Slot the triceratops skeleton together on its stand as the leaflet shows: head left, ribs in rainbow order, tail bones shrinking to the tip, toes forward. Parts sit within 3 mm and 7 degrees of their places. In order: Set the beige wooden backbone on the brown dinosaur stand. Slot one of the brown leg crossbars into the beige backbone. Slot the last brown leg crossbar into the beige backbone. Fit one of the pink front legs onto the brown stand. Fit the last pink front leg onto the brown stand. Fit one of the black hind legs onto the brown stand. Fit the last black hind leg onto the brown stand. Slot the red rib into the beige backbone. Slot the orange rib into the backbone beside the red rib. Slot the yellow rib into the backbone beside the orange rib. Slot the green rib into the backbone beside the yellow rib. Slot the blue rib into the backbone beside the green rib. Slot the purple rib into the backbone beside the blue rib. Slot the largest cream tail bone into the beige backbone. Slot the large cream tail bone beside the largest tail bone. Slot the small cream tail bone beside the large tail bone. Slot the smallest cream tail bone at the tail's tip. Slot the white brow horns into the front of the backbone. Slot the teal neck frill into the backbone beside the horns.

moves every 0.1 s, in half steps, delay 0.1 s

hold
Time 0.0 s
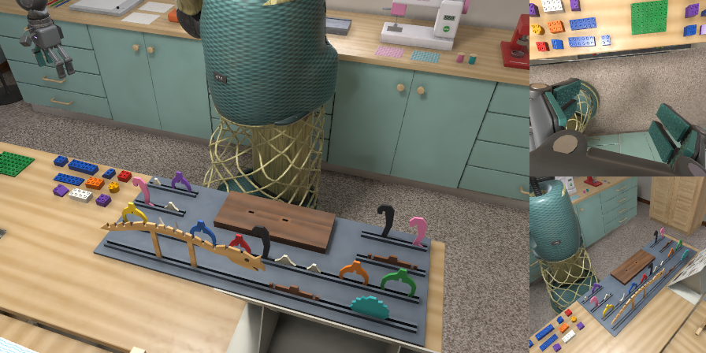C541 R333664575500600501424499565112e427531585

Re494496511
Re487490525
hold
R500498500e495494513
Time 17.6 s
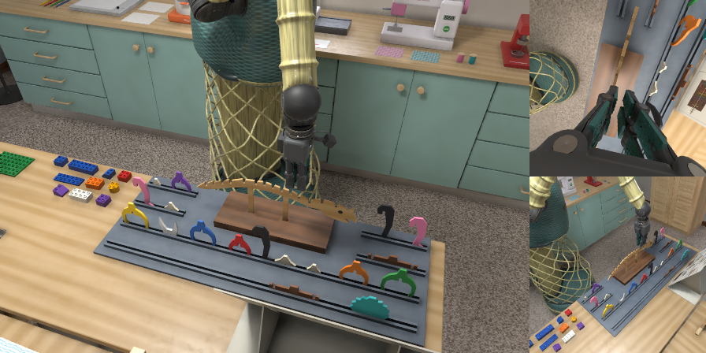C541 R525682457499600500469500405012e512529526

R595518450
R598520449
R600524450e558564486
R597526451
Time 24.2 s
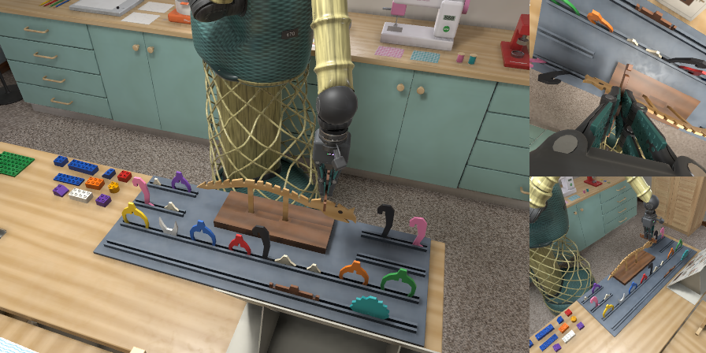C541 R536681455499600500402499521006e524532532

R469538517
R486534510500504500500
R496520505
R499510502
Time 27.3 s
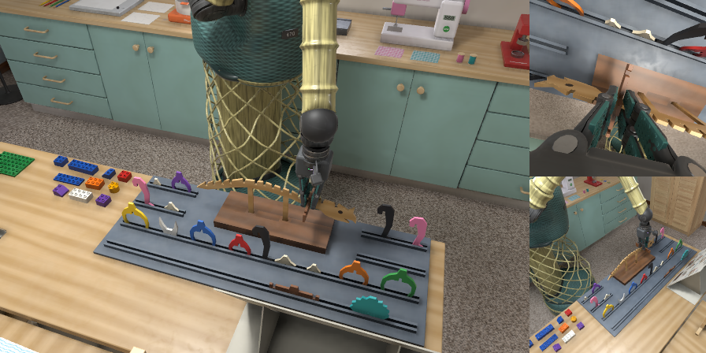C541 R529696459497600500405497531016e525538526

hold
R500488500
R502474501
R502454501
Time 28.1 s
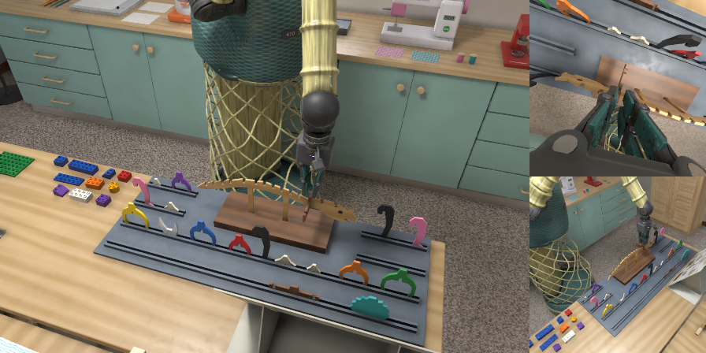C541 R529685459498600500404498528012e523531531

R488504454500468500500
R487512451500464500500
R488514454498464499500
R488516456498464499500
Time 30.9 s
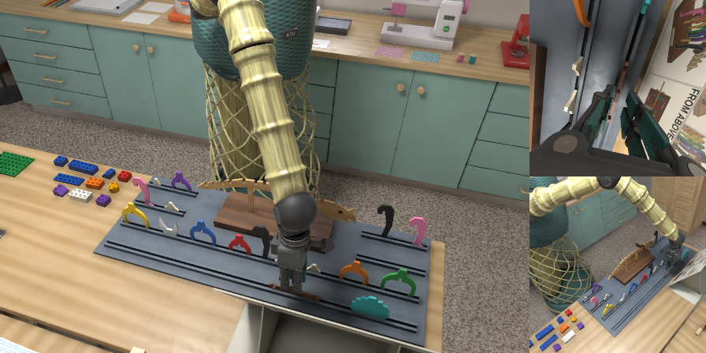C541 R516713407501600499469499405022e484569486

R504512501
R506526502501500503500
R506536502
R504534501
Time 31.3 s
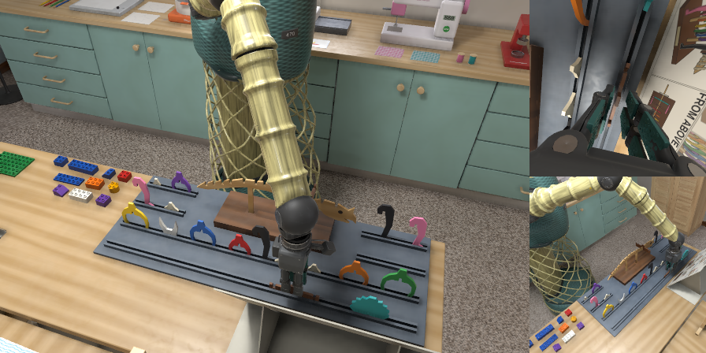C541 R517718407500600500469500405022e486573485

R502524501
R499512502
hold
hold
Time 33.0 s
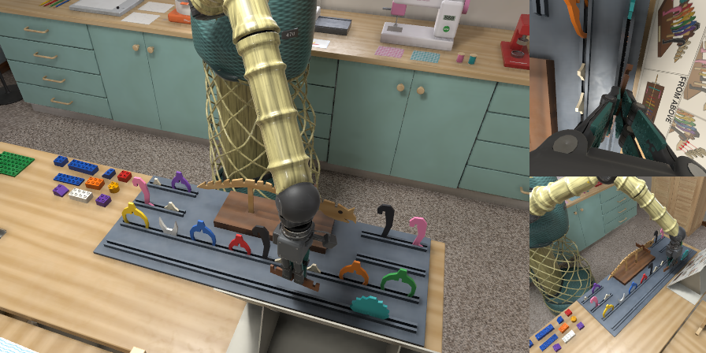C541 R516703408500600500449500414006e487561490

R489428526502538501500e518434540
R483436538501538503500e509434541
R476444551501538503500e506434544
R473456561502538501500e507436547
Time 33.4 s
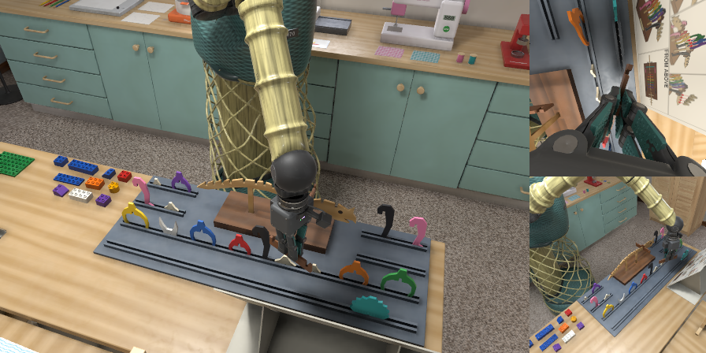C541 R513690415500600500429500429006e489550496

R472464562502538501500
R469472566502538501500
R468476569502538501500
R467480571502538501500
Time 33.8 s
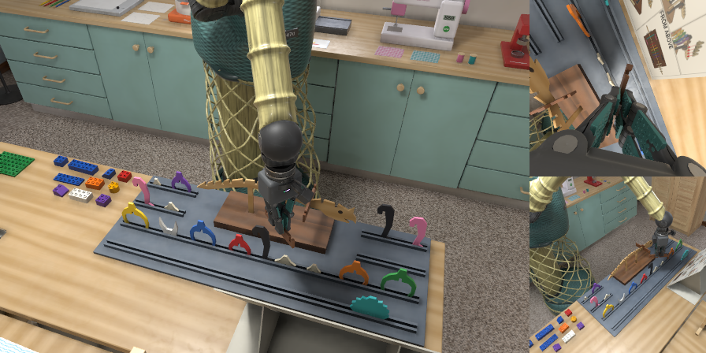C541 R506682430500600500410500456006e490534509

R470482570502538501500
R470484570502538501500
R467488571502538501500
R467490571502538501500
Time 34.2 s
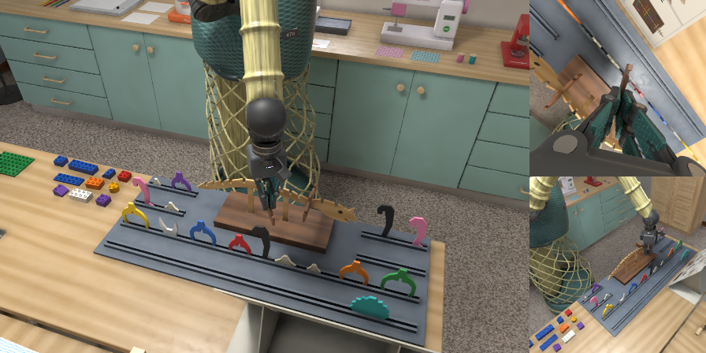C541 R499679446500600500401500483006e491525518

R467490571502538501500
R467492571502538501500
R467494571500538500500
R467498571500538500500
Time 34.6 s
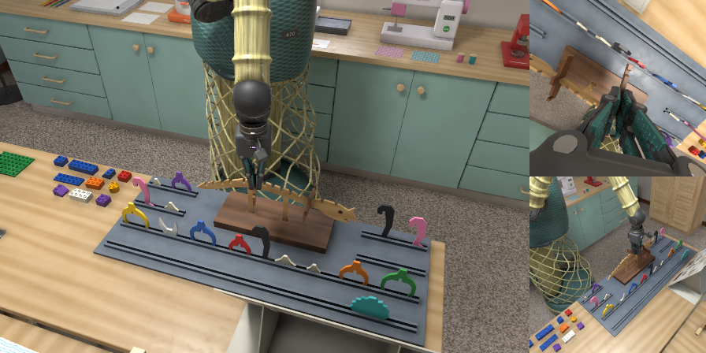C541 R492677461500600500401500512006e492518526

R467504571502536501500
R474516559502526501500
R481526542502514501500
R490526522
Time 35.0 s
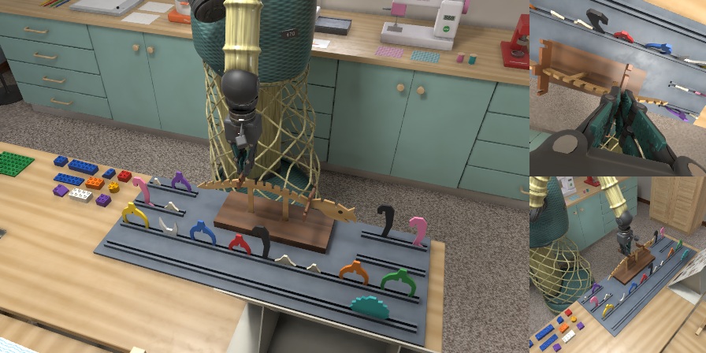C541 R486680474500600500405500531006e491516529

R496520507
R499512502
hold
hold
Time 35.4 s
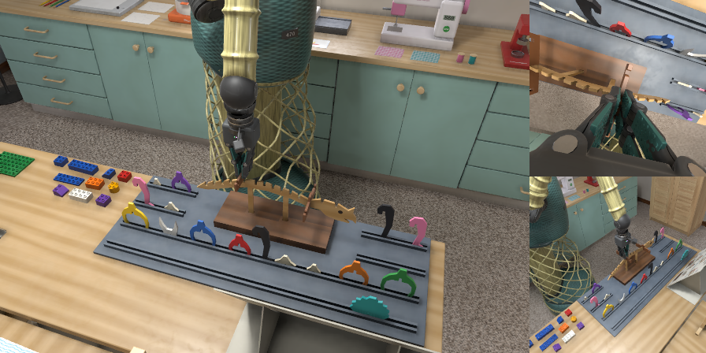C541 R485683475500600501405500532006e490517527

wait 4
R500504500499500502500
R500508500497500503500
R501510498497498503500
R501508498
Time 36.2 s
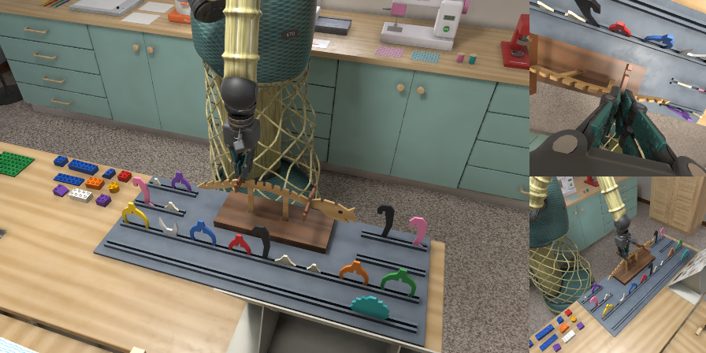C541 R485684474499600499405499531006e492518526

R500508500
R499510502
R499510502
R502510501
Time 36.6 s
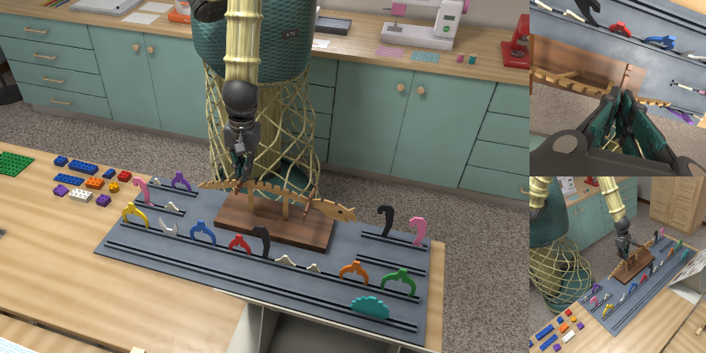C541 R485686474498600499405499531006e492519525

R502510501
R500510500
R500510500
R500510500
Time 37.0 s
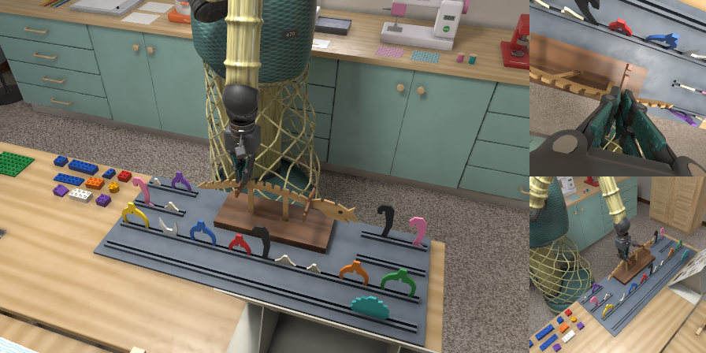C541 R485689474498600499405499531006e492521523

R500508500
R500508500
R502508501
hold
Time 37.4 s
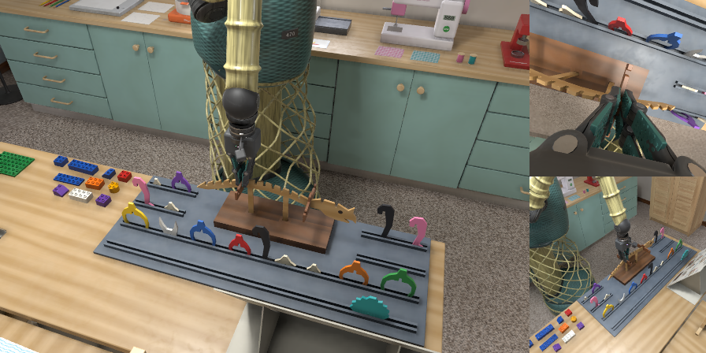C541 R485691474498600499405499531006e492522522

R500500500
R500500500
hold
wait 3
R500500500500500500510
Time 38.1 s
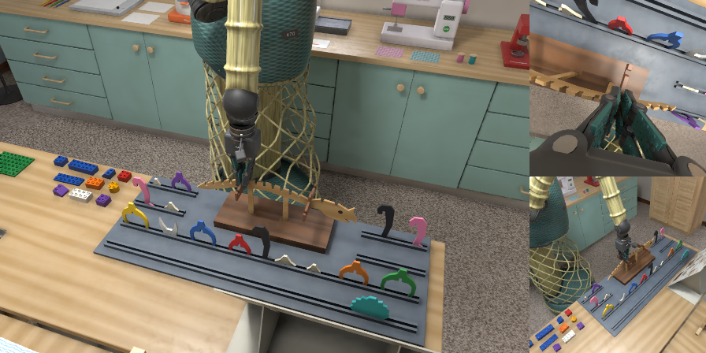C541 R485691474498600499405499531006e492522521

R500500500500500500506
hold
hold
R502498501
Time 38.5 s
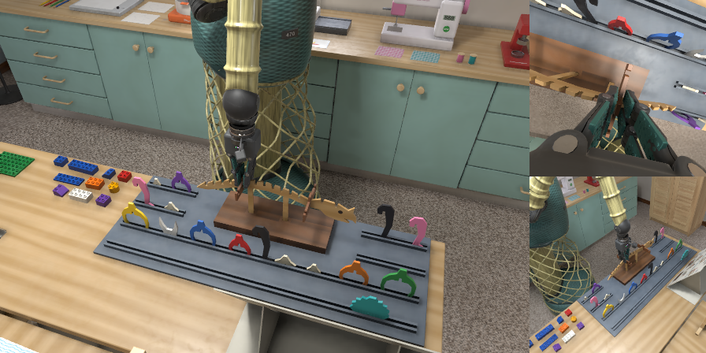C541 R485691474498600499405499531012e492522521

R502488501
R500476500
R499456502
R499438502
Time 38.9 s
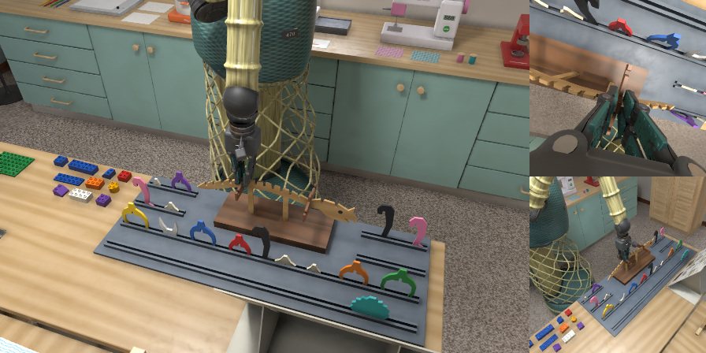C541 R485688474498600499405499531012e492519525

R490438503500492500500
R475452504500480500500
R456474506500472500500
R440490507500468500500
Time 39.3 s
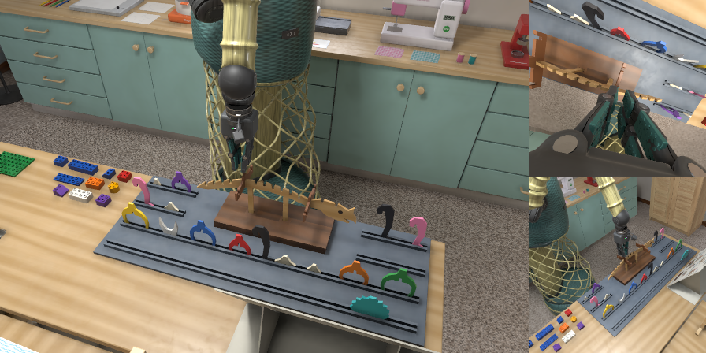C541 R482676475499600499402499522012e486512533

R435498510500464500500
R435502512500464500500
R437506512500464500500
R435508512500464500500
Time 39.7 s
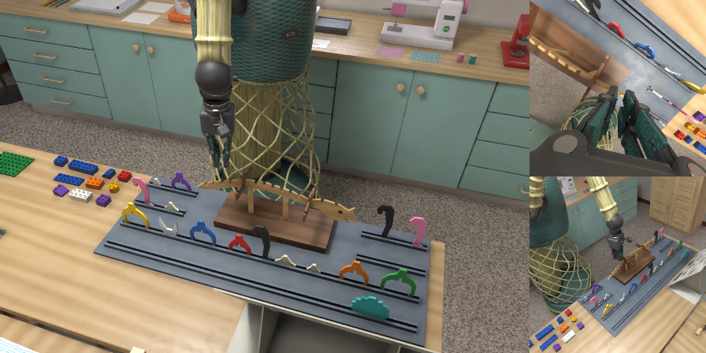C541 R469676477499600498400499498012e473510531

R435508512499464502500
R435508512499464502510
R437510510501464503500
R437510510501464503500
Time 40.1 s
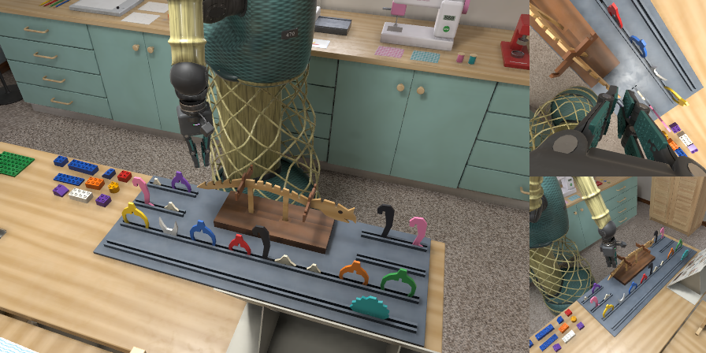C541 R453678480500600499405500468021e453510529

R435512510500464500500
R435512512500464500500
R435512512499464502500
R437512510499464502500
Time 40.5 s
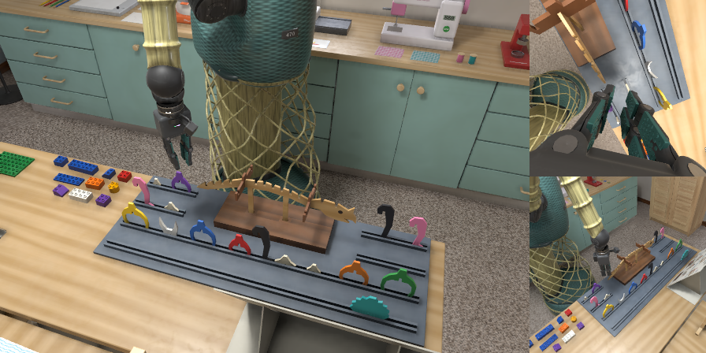C541 R441680482501600499416500446022e441512529

R437512512499464502500
R437514512499464502500
R437516510500464500500
R437518510500466500500
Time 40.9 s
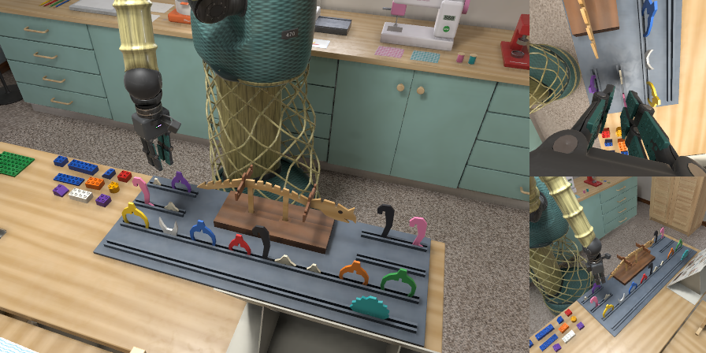C541 R425683484500600499436500423022e422515530

R437520510499466502500
R442524510499464502500
R453530507499468502500
R466536507499474502500
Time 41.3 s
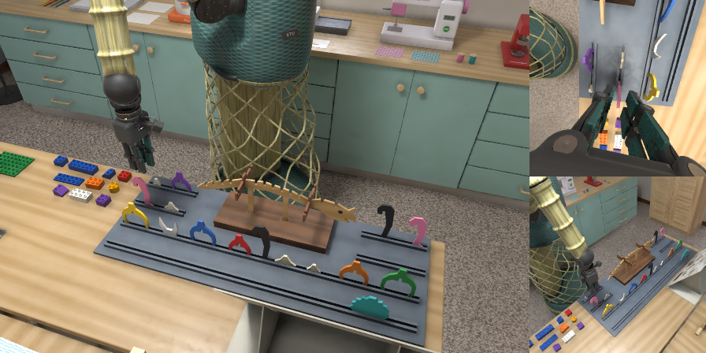C541 R414688486501600499456500410022e411519531

R482532504501484503500
R496520501
R500508500499498502500
R501502503
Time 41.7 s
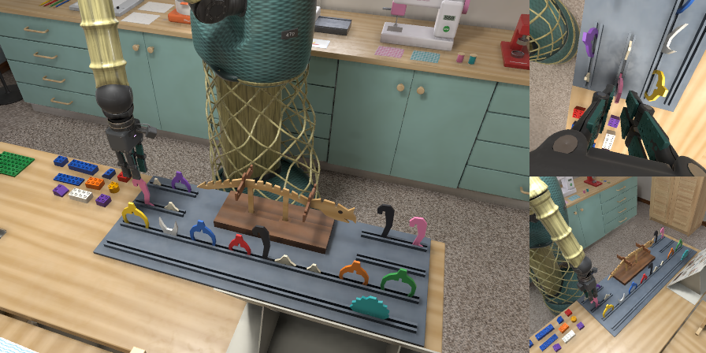C541 R409695487500600500468500405022e407524527

R501500503
hold
hold
hold
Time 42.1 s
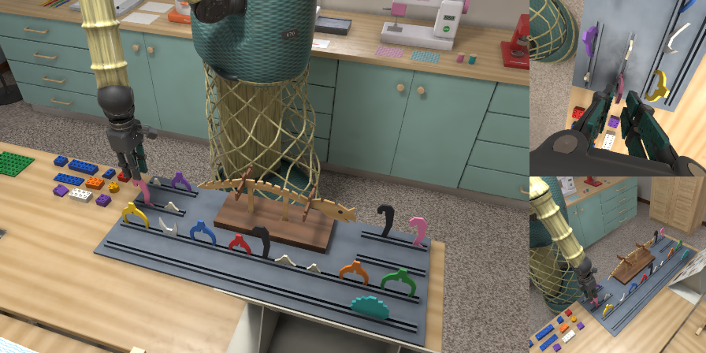C541 R409695487500600500468500405022e407524527

R501512498
R499524497501498498500
R499532497
R498530499500500500500
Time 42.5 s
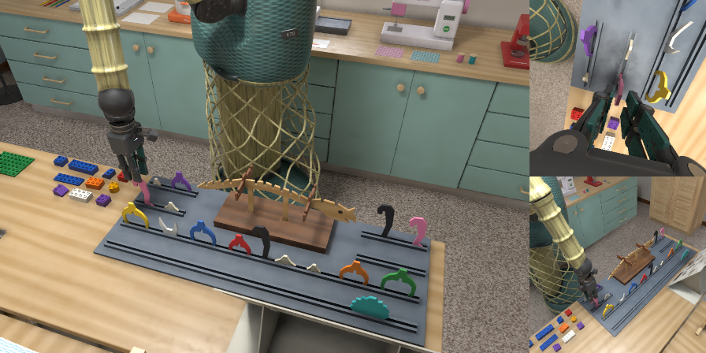C541 R409697487500600500469500405022e406526525

R502520501
R504510501
R502504501500500500500
hold
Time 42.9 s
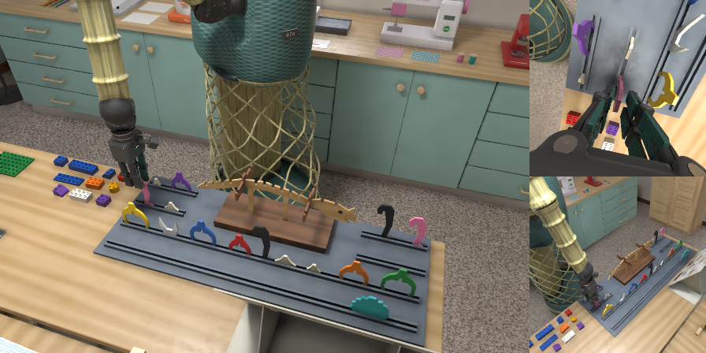C541 R409702486500600500469500405022e407530521

hold
R502498501500500500478
R501498503
hold
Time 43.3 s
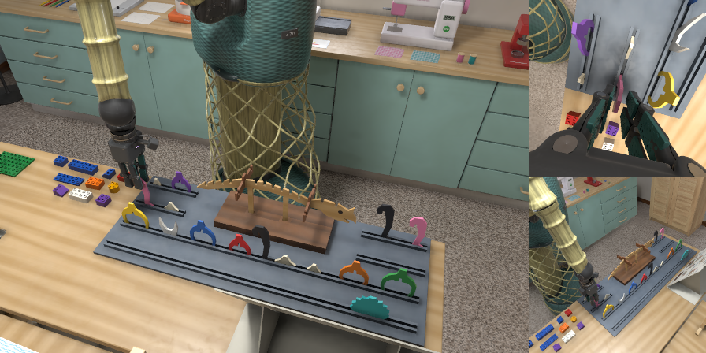C541 R409703486500600500469500405017e407530521

hold
hold
hold
R502488501
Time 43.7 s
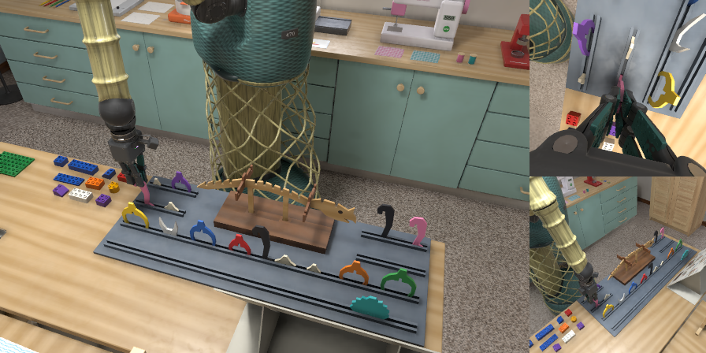C541 R409703487501600500469500405006e406530521

R502472501
R502446501
R504422501
R515404499
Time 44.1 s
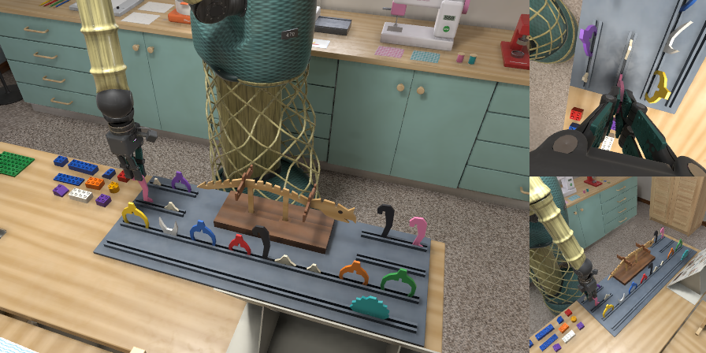C541 R409692486501600500469500405006e406522530

R527398495
R551408486
R572426476
R589444469
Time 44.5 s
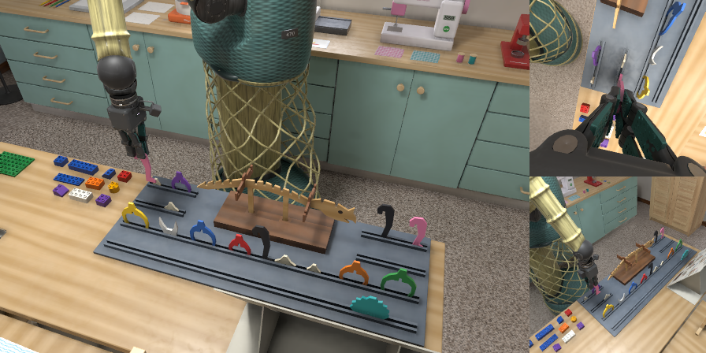C541 R419673483500600500469500405006e412511543

R598458468
R602468467500498500500
R605474466
R607482465
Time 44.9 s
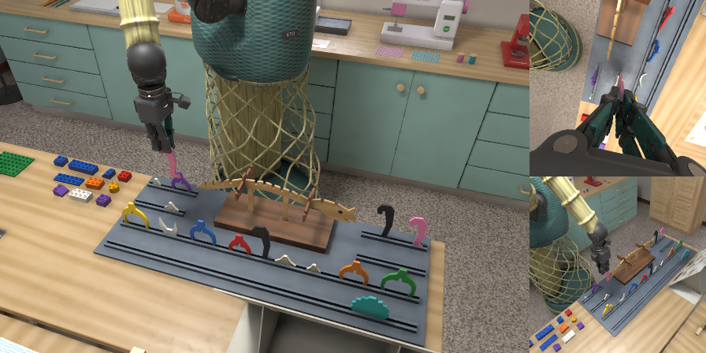C541 R440665476499600500469500405006e426507541

R605486464
R605488466
R605490464
R607492465
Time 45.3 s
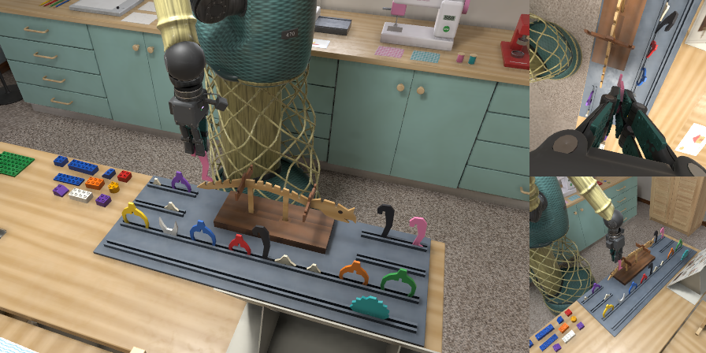C541 R463662469499600500470500405006e440507535

R607494465
R607496465
R607498465
R607500467
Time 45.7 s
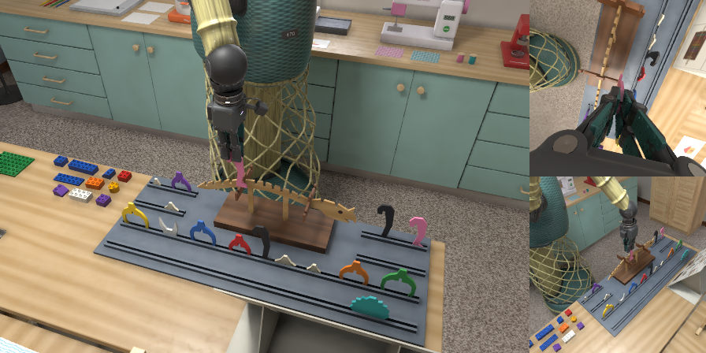C541 R486662461499600500470500405006e455510529

R605502466
R605506466
R605510464
R605516464
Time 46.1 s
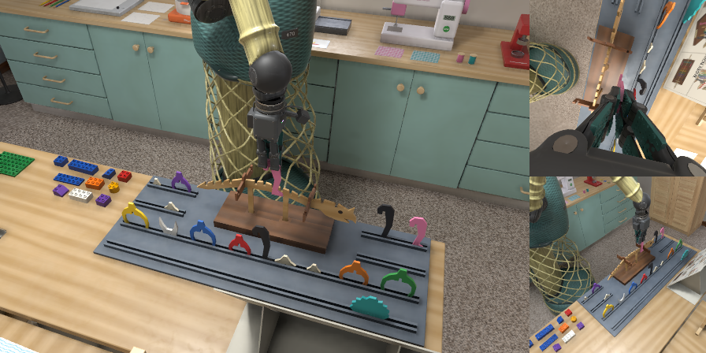C541 R508663453499600500470500405006e470515523

R600522467
R588536471
R569550477
R536568487
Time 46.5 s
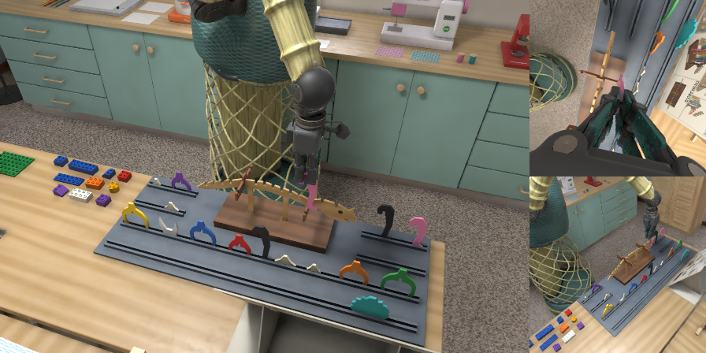C541 R527670447499600500470500405006e484524516

R505580498
R485576506
R480560508
R485538507
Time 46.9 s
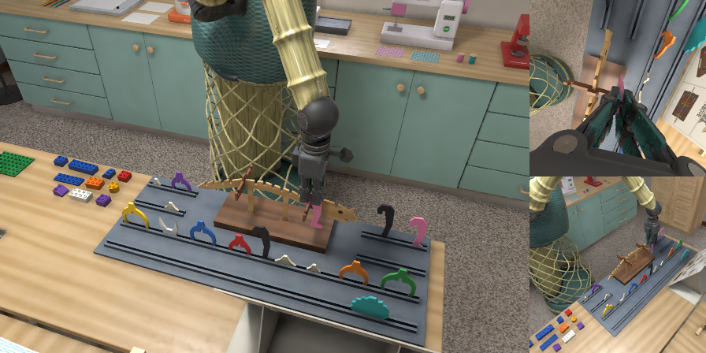C541 R526686447500600500470500405006e487533509

R490520505
R496508501
R497504501
hold
